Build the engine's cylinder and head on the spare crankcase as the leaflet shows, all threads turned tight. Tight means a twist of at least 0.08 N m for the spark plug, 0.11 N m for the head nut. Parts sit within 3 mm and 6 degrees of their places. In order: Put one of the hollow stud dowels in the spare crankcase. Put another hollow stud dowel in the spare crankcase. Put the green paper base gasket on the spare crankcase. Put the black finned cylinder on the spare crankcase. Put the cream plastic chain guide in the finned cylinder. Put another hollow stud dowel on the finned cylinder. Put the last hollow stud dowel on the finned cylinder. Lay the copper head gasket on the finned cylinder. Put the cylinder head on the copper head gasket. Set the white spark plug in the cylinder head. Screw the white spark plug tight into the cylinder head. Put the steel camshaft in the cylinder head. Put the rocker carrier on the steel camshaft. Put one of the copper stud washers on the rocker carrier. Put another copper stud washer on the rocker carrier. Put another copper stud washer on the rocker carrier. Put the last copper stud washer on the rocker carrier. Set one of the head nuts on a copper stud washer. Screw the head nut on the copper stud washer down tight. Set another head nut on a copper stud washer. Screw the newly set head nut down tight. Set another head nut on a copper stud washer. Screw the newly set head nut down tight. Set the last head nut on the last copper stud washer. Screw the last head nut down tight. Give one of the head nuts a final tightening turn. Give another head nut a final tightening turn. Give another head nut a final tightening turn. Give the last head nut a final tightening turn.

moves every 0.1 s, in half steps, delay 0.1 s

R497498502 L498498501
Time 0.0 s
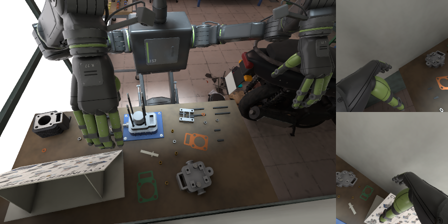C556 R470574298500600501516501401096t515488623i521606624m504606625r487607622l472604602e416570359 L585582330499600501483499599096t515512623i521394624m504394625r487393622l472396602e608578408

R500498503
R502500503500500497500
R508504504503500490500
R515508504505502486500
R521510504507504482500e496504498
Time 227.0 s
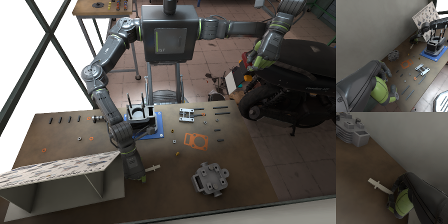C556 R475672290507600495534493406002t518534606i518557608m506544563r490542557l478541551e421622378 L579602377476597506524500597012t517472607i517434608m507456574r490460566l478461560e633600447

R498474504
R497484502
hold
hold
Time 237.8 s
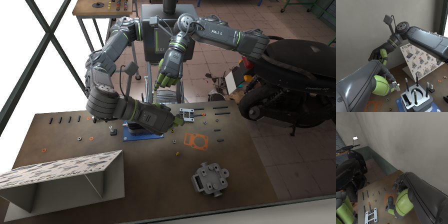C556 R505604322551567554575496434012t518528606i517566608m506544574r490540566l478539560e435603375 L489606350459589479495521598000t515463624i516448626m506455562r490457556l478458551e582587393

L479528508522476496500
L488528504518482497500
L496528501512488499500
L501526502506492498500
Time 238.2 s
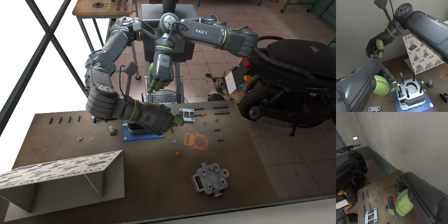C556 R505604322551567554575496434012t518528606i517566608m506544574r490540566l478539560e435603375 L484612352464593487479506598000t515463624i516448626m506455562r490457556l478458551e570585391

L502522503502498499500
L501512504
hold
L501498502
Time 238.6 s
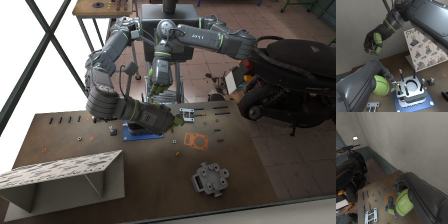C556 R505604322551567554575496434012t518528606i517566608m506544574r490540566l478539560e435603375 L483617352465593488476503597000t515463624i516448626m506455562r490457556l478458551e569587390

hold
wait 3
L502498503
L504498502
L504498502
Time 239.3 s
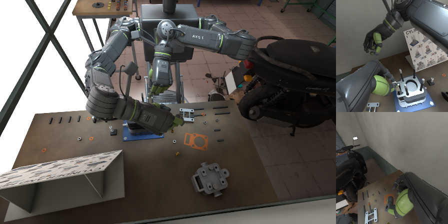C556 R505604322551567554575496434012t518528606i517566608m506544574r490540566l478539560e435603375 L484617352465593488476503597000t515463624i516448626m506455562r490457556l478458551e569587390

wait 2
L501500502
L502504499503498500500
L502506499
L500506497502500499500
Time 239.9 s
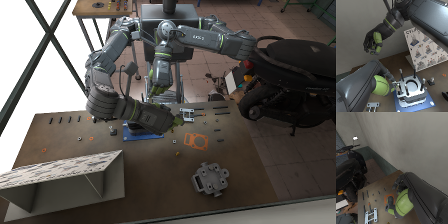C556 R505604322551567554575496434012t518528606i517566608m506544574r490540566l478539560e435603375 L484617352465593489476502597000t515463624i516448626m506455562r490457556l478458551e569587390

L500508497502500499500
L502508499
L503508500
L501508502
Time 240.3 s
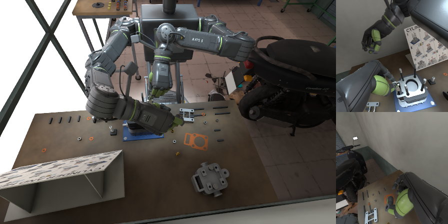C556 R505604322551567554575496434012t518528606i517566608m506544574r490540566l478539560e435603375 L484619351466594490475501597000t515463624i516448626m506455562r490457556l478458551e569588389

L501508502
L501508502
L502508503
L502508503
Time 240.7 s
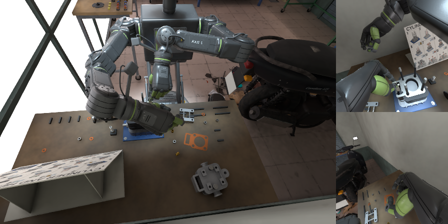C556 R505604322551567554575496434012t518528606i517566608m506544574r490540566l478539560e435603375 L484622351466594490475501597000t515463624i516448626m506455562r490457556l478458551e569590389

L501506502
L501506502
L501504502
L502502503
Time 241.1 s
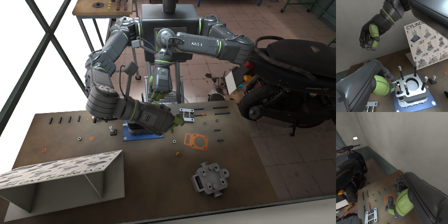C556 R505604322551567554575496434012t518528606i517566608m506544574r490540566l478539560e435603375 L484624350466594490475501597000t515463624i516448626m506455562r490457556l478458551e569591389

hold
hold
hold
L500502503503500500500
L500510503
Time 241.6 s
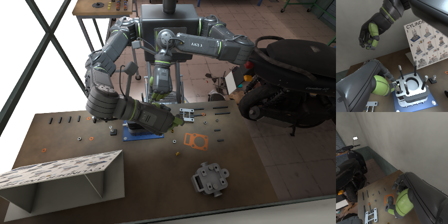C556 R505604322551567554575496434012t518528606i517566608m506544574r490540566l478539560e435603375 L484624351466594490475501597000t515463624i516448626m506455562r490457556l478458551e569591389

L499522506e502506499
L500530507
L502528509
L502524509
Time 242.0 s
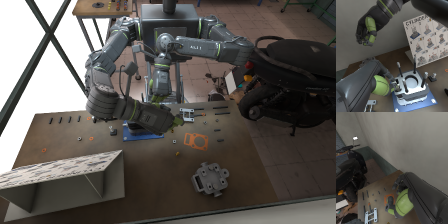C556 R505604322551567554575496434012t518528606i517566608m506544574r490540566l478539560e435603375 L483629351466594492475500597000t515463624i516448626m506455562r490457556l478458551e569593388

L502518509
L500510507
L501504504
L500500503500502500500
